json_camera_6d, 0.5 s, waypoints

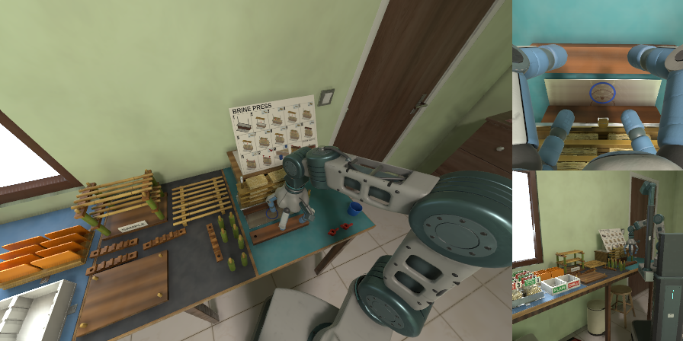R 117 163 638, 0 70 71, -91 -29 29, 89, tips 0 -54 157, 54 0 158, 0 54 157, -54 0 157. Base. Head 25 45. Camera 707, 0 -71 -71
{"arm": {"position": [0.117, 0.163, 0.638], "rotation": [-0.407, 0.650, -0.642, -0.914, -0.290, 0.286], "gripper": 0.089, "thumb": [0.000, -0.054, 0.157], "index": [0.054, 0.000, 0.158], "middle": [0.000, 0.054, 0.157], "ring": [-0.054, 0.000, 0.157]}, "base": [0.000, 0.000, 0.000], "head": [0.437, 0.784]}

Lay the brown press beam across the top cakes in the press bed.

{"arm": {"position": [0.118, 0.211, 0.640], "rotation": [-0.415, 0.642, -0.645, -0.910, -0.293, 0.294], "gripper": 0.090, "thumb": [0.000, -0.054, 0.157], "index": [0.054, 0.000, 0.158], "middle": [0.000, 0.054, 0.157], "ring": [-0.054, 0.000, 0.157]}, "base": [0.000, 0.000, 0.000], "head": [0.437, 0.784]}
